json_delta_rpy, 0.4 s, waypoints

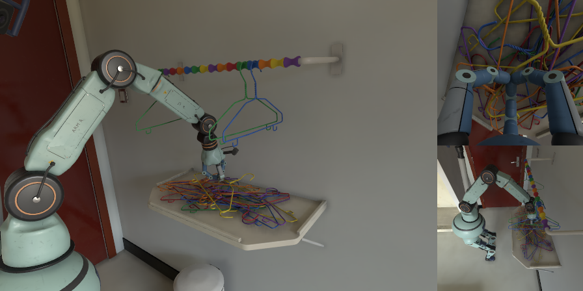R 557 -110 72, 27 3 -96, -96 -3 -27, 1, tips 0 -9 133, 7 5 133, -6 5 133. Base. Camera -210 -760 490, 74 62 -27, 62 -78 -7

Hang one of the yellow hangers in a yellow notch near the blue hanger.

{"arm": {"position": {"x": -70.6, "y": -22.1, "z": 47.9}, "rotation": {"roll": 0.0, "pitch": -5.1, "yaw": 7.8}, "grip": 0.00, "thumb": {"thumb_x": 0.0, "thumb_y": 9.5, "thumb_z": -6.4}, "index": {"index_x": -11.7, "index_y": -8.5, "index_z": -10.5}, "middle": {"middle_x": 11.6, "middle_y": -8.4, "middle_z": -11.0}}, "base": {"forward": -0.1, "left": -0.1, "turn_left": 0.0}}
